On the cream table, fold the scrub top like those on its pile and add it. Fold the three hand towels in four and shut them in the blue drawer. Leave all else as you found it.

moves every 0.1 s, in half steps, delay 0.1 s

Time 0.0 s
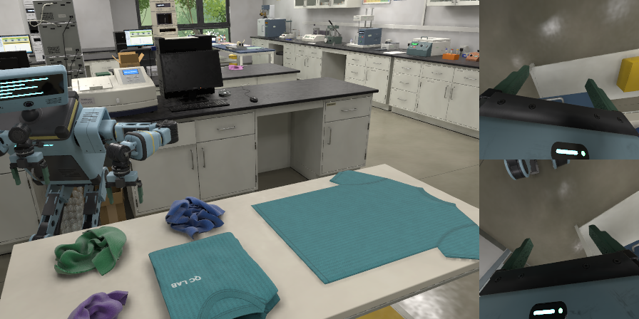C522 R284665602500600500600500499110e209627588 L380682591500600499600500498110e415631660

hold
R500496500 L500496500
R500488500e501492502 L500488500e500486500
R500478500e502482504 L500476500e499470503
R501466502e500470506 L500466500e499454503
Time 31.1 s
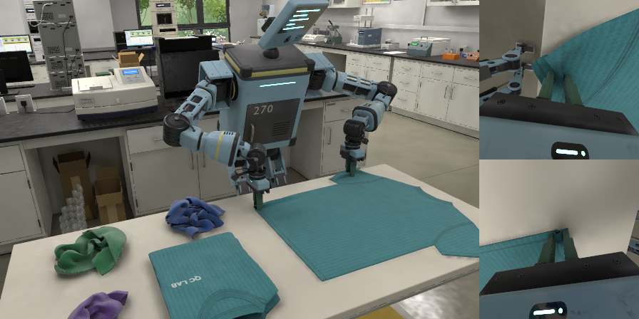C522 R512681567500600500462500593015e440604581 L621679635500600499537499407021e669602691

L501506502500500500495
R498506501502500499497
L501506502502500499497
R500508500501500502497
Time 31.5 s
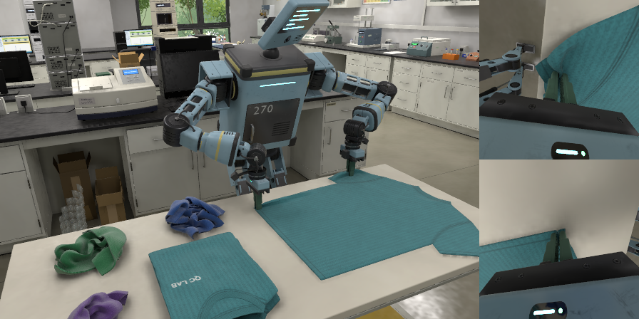C522 R512681567500600500462500593004e439604581 L621679635500600499537499407007e669602691

hold
hold
L501506502500500500497
hold
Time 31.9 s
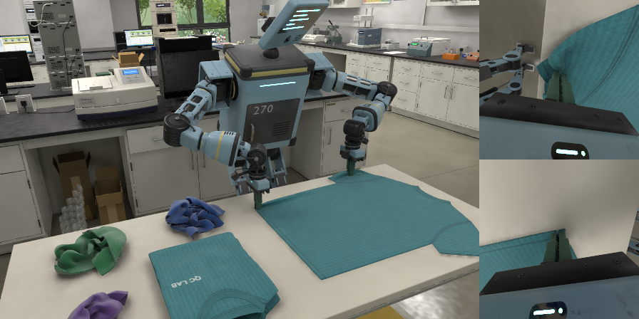C522 R512681567499600500462500593003e440604581 L621679635500600500537500407004e669602691

hold
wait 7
R499500503503500501500 L499500503503500501500
R498492505504500500500 L498492505505500502500
R498486505504500500500 L499486507505500502500
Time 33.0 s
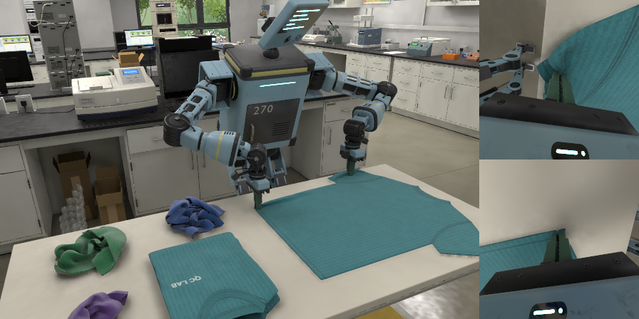C522 R512681567499600500462499593003e440604581 L621679635500600500537500407003e669602691

R495484509505500502500 L498484510505500502500
R490490524506500504500 L492490523507500501500
R483496537509500505500 L485496537510500502500
R480500545510500504500 L480498545510500504500
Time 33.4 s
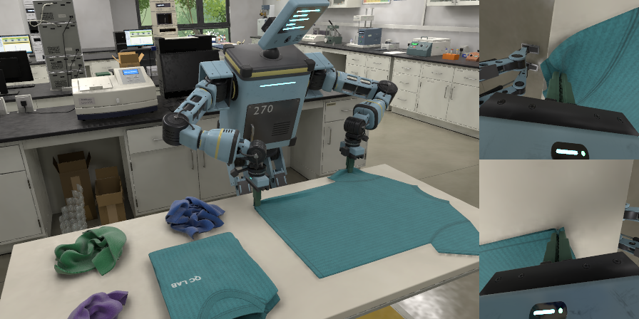C522 R511678569498600504462496593003e439603581 L620676638499600504537504407003e669601692

R481500547510500504500 L480498545510500504500
R482500546510500504500e488496503 L482498546510500504500
R482500544510500504500e488496503 L482498546510500504500
R482500544510500504500e487498505 L481498547510500504500
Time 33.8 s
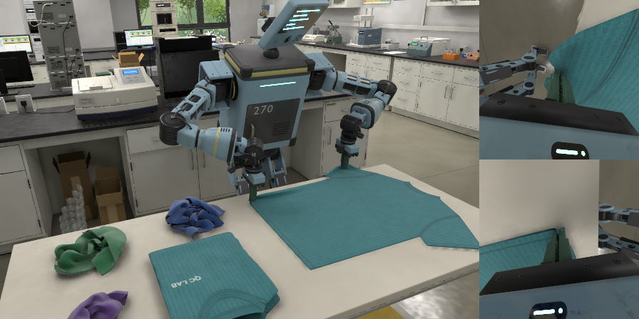C522 R507678579495599511463488592003e436603582 L616676648496599511537512408003e670601695

R481500547510500504500 L480498545510500504500
R480500545510500504500 L482498544510500504500
R482500544510500504500 L482498544510500504500
R482500544510500504500 L482498546510500504500e503494512
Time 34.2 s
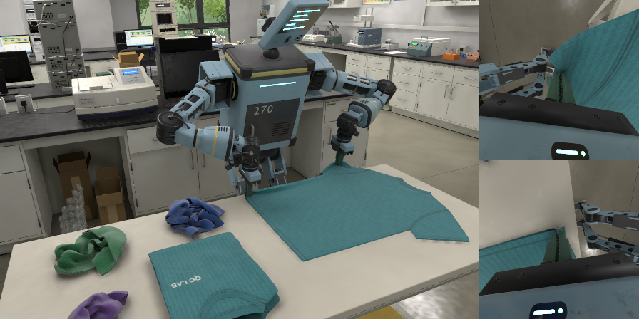C522 R503677589492598518463480591003e433603584 L612676658493598518536519409003e670601698

R483500542510500504500 L483498542510500504500
R489498526 L489498526
hold
hold
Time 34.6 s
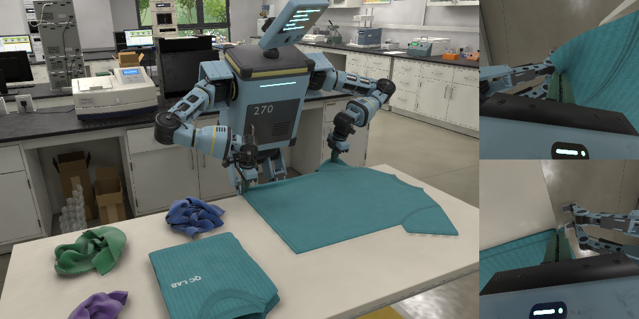C522 R500677597490597524464474590003e431603585 L609675666491597524536526410003e670600700

hold
hold
R500494500503500501500 L501478497
R501488497505500502500 L503456492503500501500
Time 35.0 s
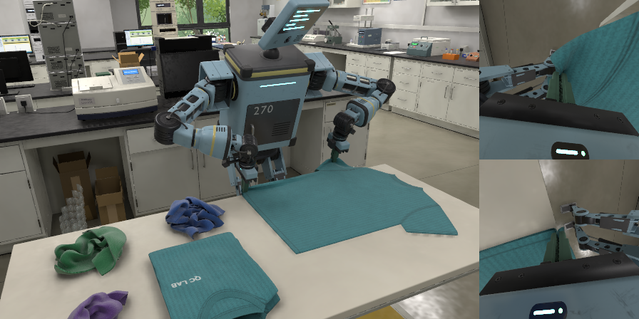C522 R500677597490597524464474590003e431603585 L609675666490597524536526410003e670600700

R502484495508500503500 L506446484
R503484492508500503500 L511450478505500502500
R504486490507500501500 L512452471
R505486487505500502500 L515456463504500500500
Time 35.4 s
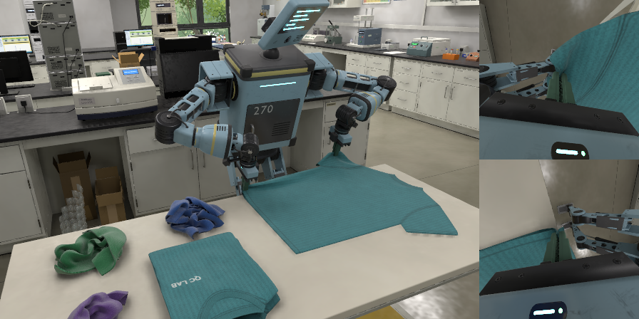C522 R500674596488595528464469588003e432602584 L610665663490596526536528411003e671596700

R506488484506500504500 L519460457504500500500
R508488482506500504500 L521464450
R509490479507500501500 L523468445503500501500
R510492476507500501500 L523472441503500503500e497488462
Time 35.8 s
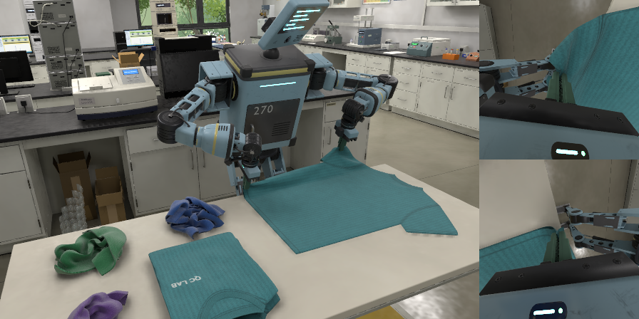C522 R502671593486594532465465587003e434602583 L614655654489595528535530412003e671593695

R510494476506500504500 L526478437504500500500e498486458
R512496476506500504500 L527484435
R511498474505500502500 L528490432503500501500
R510498472507500501500 L529494429503500501500
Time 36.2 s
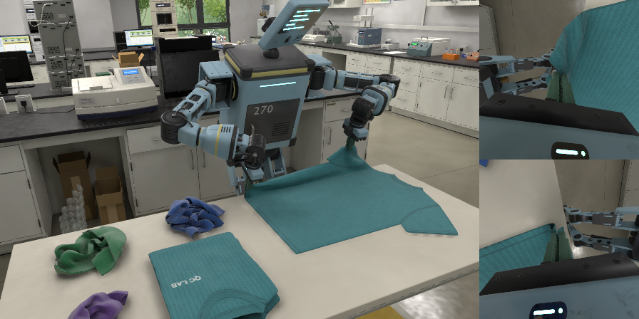C522 R504670588485592537466460585003e438602581 L619650641488594531535533412003e670591686

R511500474505500502500 L529502429503500501500
R511502474506500504500 L529508429503502501500
R511504474506500504500 L528514432503502501500
R509506475507500501500e525498492 L526518433503500501500
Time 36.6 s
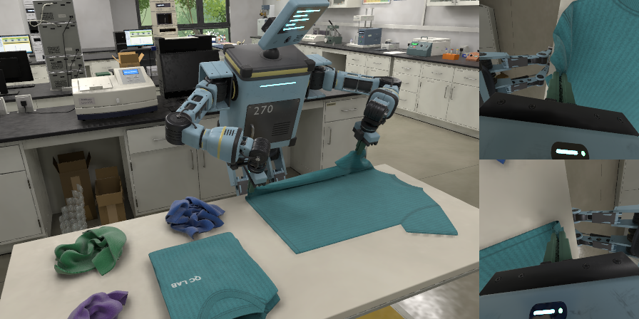C522 R506669583483590540467456584003e443602579 L624650627487594532535535413003e667592675

R510508476507500501500 L526524437
R511508478505500502500 L525530440502500499500
R509510481505500502500 L523536445503500501500
R507512480505500502500 L522538448503500501500
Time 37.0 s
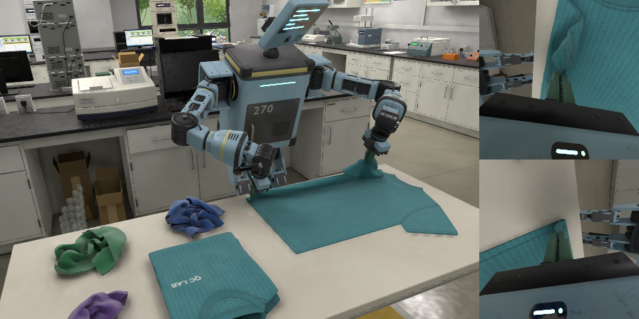C522 R508671577482587545468451581003e448603577 L631655611486593535534538414003e662595665

R506514482506500504500 L520542455502500499500e473512457
R505514487506500504500 L516546461502500499500
R506514489505500502500 L513548469503500501500
R504514490505500502500 L510550476503500501500
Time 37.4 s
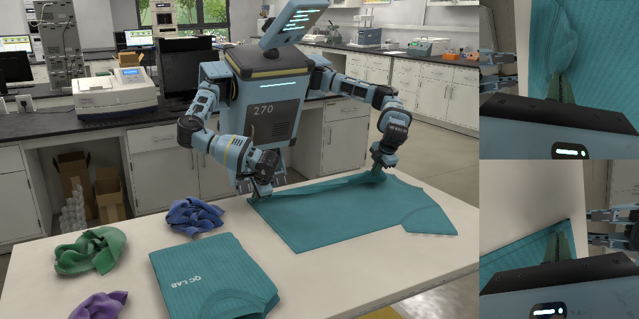C522 R510674573480585549469447579003e453605576 L635664601485592537534540415003e656598655

R501516493508498503500 L506552484502500499500
R501516497 L502550490502500499500
R502510499503500501500 L502532495
hold
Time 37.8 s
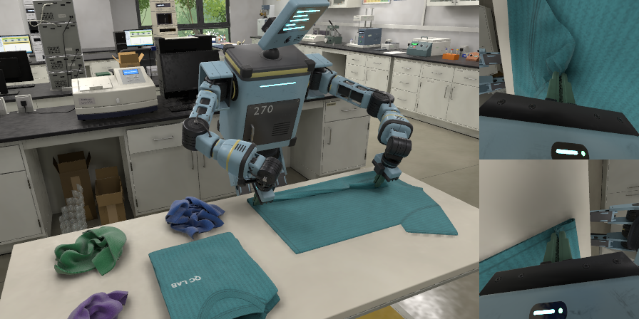C522 R511677571478582553469443576003e457607576 L636675597485591539534542416003e650604650

hold
hold
hold
R502498495500500500523 L502496495501500502523
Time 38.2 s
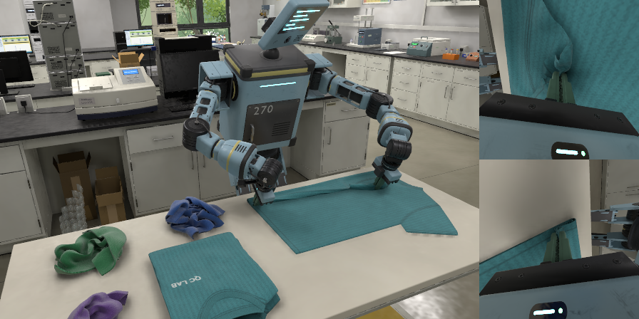C522 R511677571478582553469443576003e458607576 L636676597485591539534542416003e649605649

R504494488 L504492490500500500500
R506492482497500499500 L506492482
R509494479492500497500 L509494479495500498500
R512496471487500495500 L511494474490500496500
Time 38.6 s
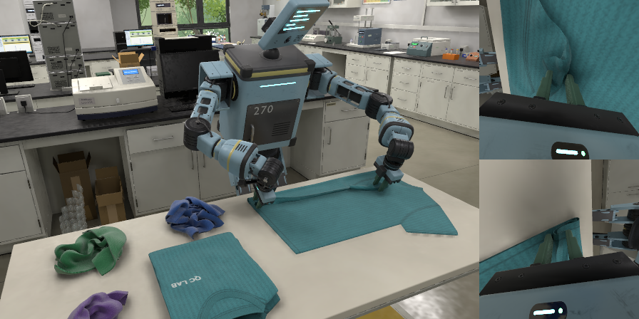C522 R512676568479583552469444577026e459607576 L637675594485591539534541415026e648604647

R514494466484500494500 L513492469484500494500
R515494463484500494500 L513492464482500492500
R515492463482500492500e500482496 L514488466479500491500e509482505
R515474468476500490500e483472496 L511476474479500491500e521476515
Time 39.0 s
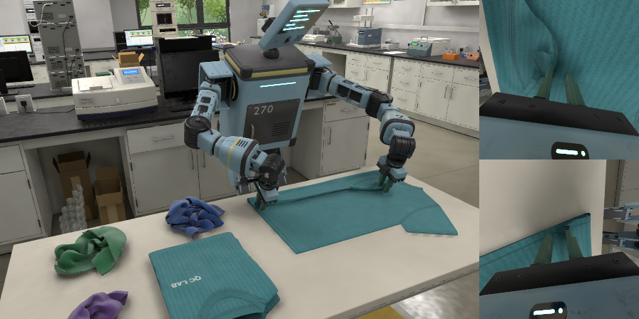C522 R515675561483589542467455583026e459605575 L640673587489596527535529411026e648603647

R511452474471500488500e466466497 L508464484479500491500
R510446476469500487500e461466499 L506460489479500491500
R511440474469500487500 L504450488479500491500
R510430472476500490500 L502436495484500494500
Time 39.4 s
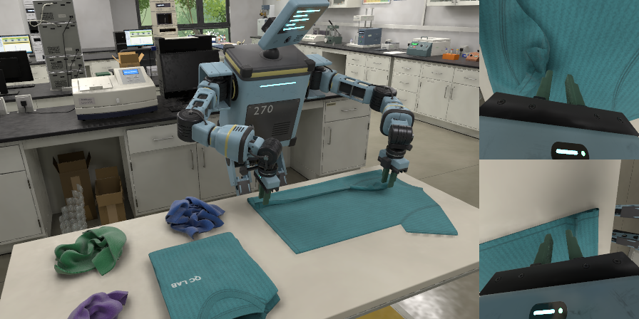C522 R517665555491597521463477590026e454598575 L642665583496599512537512408026e653598651

R510416472482500492500 L501420502490500498500
R512408471484500494500 L500408504493500499500
R511410474487500495500 L498410505495500498500
R513410473487500495500e500456496 L497410503494500496500e512456514
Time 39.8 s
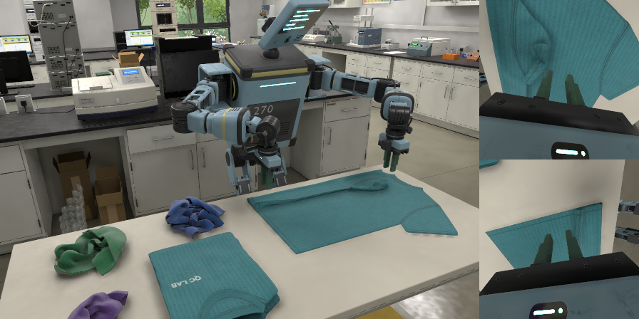C522 R520647549497600507463492592026e450590574 L642647584499600503537504407026e658590656

R511416474487500495500e501456497 L497414503495500498500e509456511
R506446484 L500446504497500499500
hold
R502502499500500500500 L500502500500500500500
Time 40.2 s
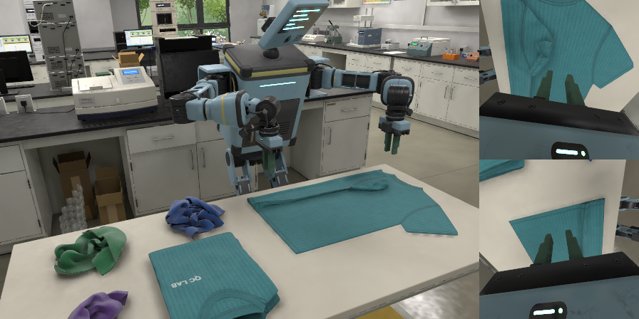C522 R521633544499600500462500593026e450582574 L641633585500600500537500407026e660582659

hold
hold
R498500501 B501500500
B509501499
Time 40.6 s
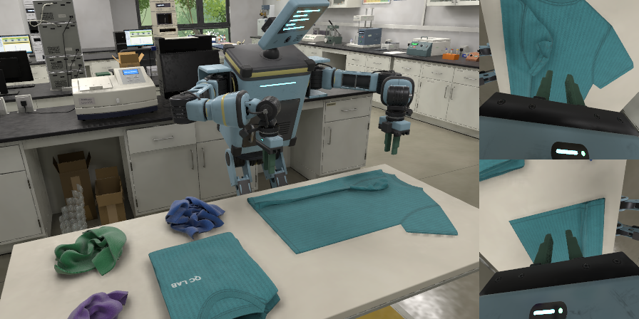C522 R521633544500600500463500593026e450582574 L641633584500600500537500407026e660583659

B524502498
B539503497
B549504496
L503506492 B550504496
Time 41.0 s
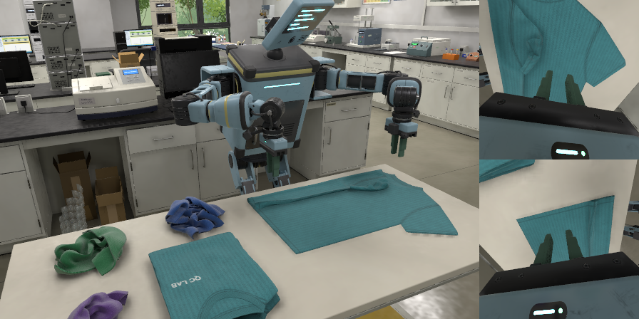C522 R525633534500600500463500593026e453582566 L646633573501600499536499407026e664583650

B545503496
B531502497
B515501499
hold
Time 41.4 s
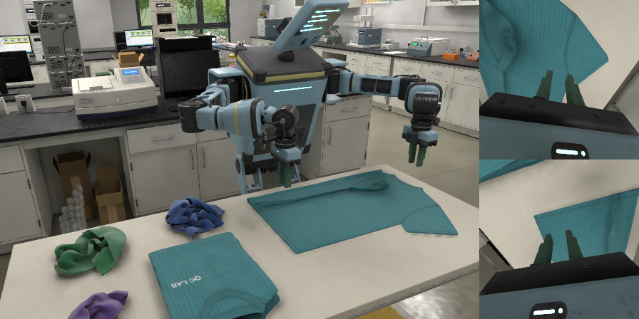C522 R532634517499600500464499593026e461582550 L653634555500600500535500406026e672583631

hold
hold
hold
hold
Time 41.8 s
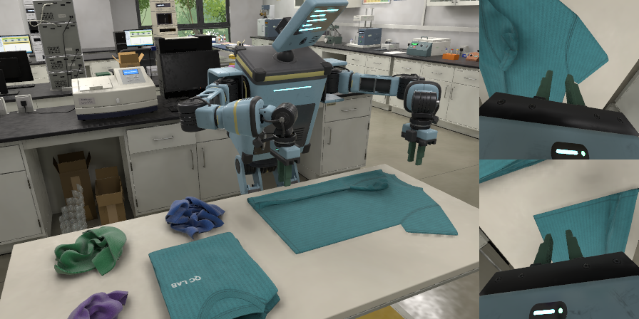C522 R532633519500600500464500593026e461582549 L652633557500600500535500406026e673583631

hold
hold
hold
hold
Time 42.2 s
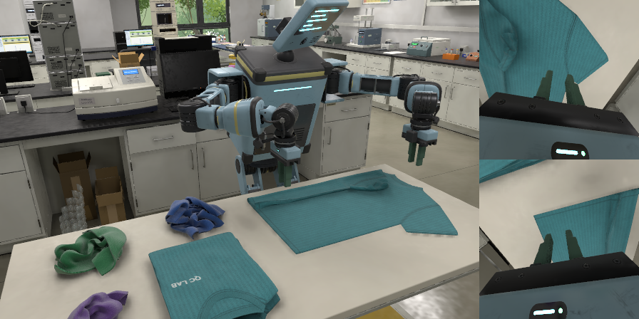C522 R532633519500600500464500593026e461582549 L652633557500600500535500406026e673583631

hold
R500512500e501524497 L500512500e501524497
R498530501503500501500e504560494 L498530501503500501500e502560495
R499546503e504586490 L498548501e505586491
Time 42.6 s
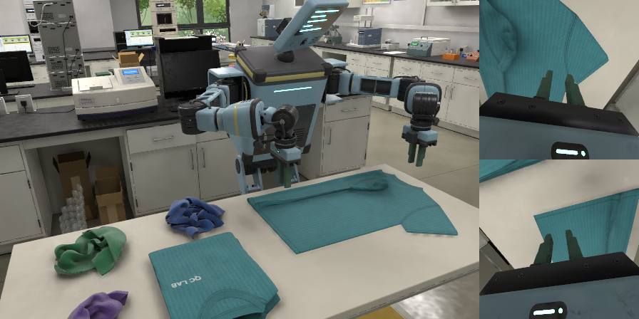C522 R532635519499600500464500593026e461584549 L652635557500600500535500406026e673584631

R500550500e504594490 L500552500e506594493
R499552498e503590492 L502552499e504592494
R500546500e504578494 L502544499e502578495
R500538500e504566494 L500536500e502564495
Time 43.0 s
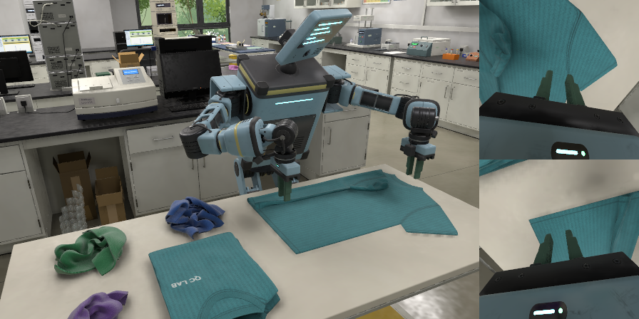C522 R532647519499600501464498593026e462604547 L652647557500600501535501406026e674604629

R500534500e504560494 L500534500e502560495
R499536498e505562496 L499536498e500562494
R499536498e505560496 L499536498e500562494
R500534500498500501500e507562497 L500532500497500499500e498562494
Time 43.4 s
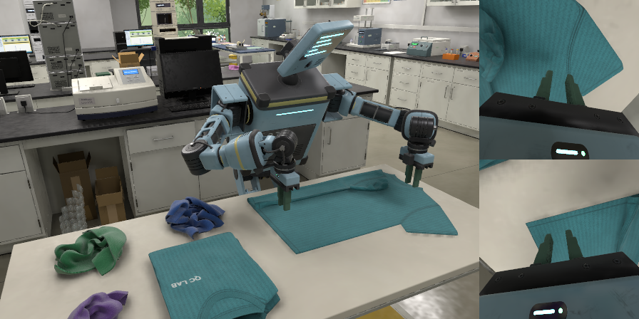C522 R532655519499600501464498593026e462618546 L652655557500600501535501406026e674618628

R500528500e509560496 L500528500e498560494
R502516499e509548496 L502516499e496548491
R501504497499500498500e508526499 Le495526493
R500498500 L499496498
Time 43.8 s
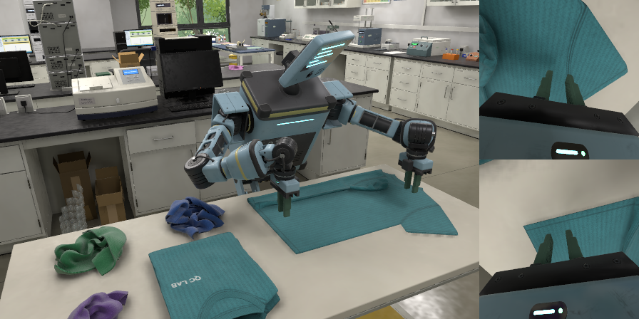C522 R532660518499600501464499593026e464630545 L653660557500600500536500407026e673630626

hold
hold
L500504500
R504508490500500500516 L506510484500500500520e499492492
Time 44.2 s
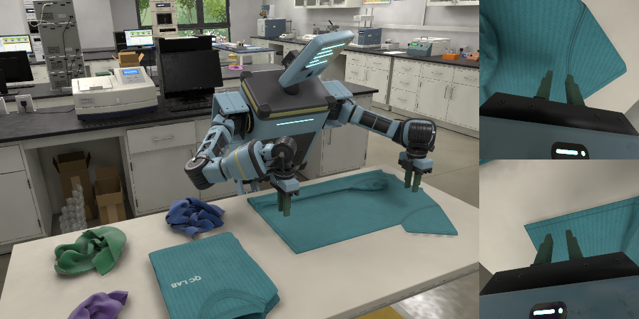C522 R532659519500600500464500593026e464631545 L652659556500600500535500406026e673631626

R510520472e508482492 L522522448e490472472
R517528458e511468489 L534530419500498500500e477462451
R519530451500498500500e520476490 L540532408e461472438
R518530456e525494492 L536532414e451484434
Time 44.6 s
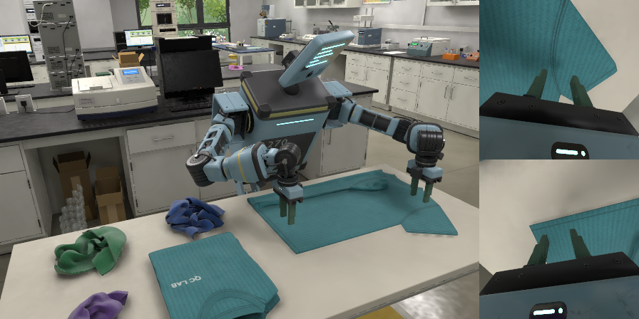C522 R534664512500600500464500593042e466628544 L657664544500600500536500407046e670626620

R516526461 L531528424499498498500
R514524466 L528522432
R510516476 L521516450
R504508490
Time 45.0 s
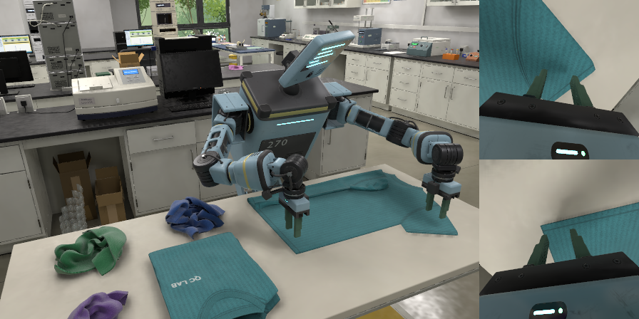C522 R537669504500600501463499593042e472627543 L664669528500600501537501407046e658622606

hold
hold
R499506498500500500492 L504506498500500500492
R503536486 L513532490
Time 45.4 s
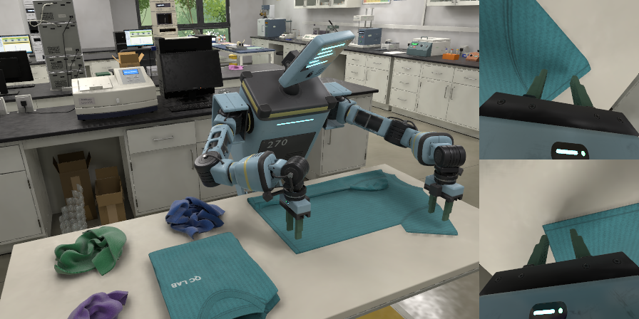C522 R538670503500600500463500593042e473628542 L664670527500600500537500407046e655622603

R508564477 L524554484500500500495
R506556482500500500496 L519548488
R504530494 L507526495
R500516500 L501516502
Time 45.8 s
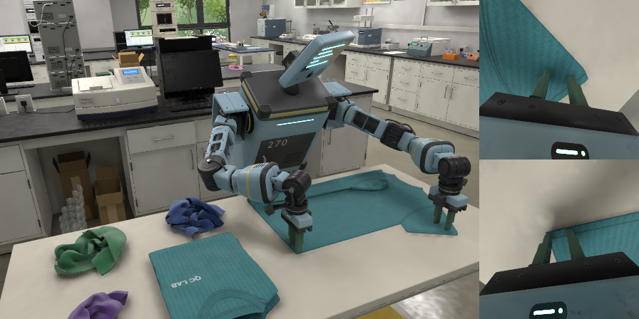C522 R539680500500600501463499593030e475631543 L668679525500600501537501407034e650623600

R500512500 L499514503
R500508500 L501514502
R500508500
hold
hold
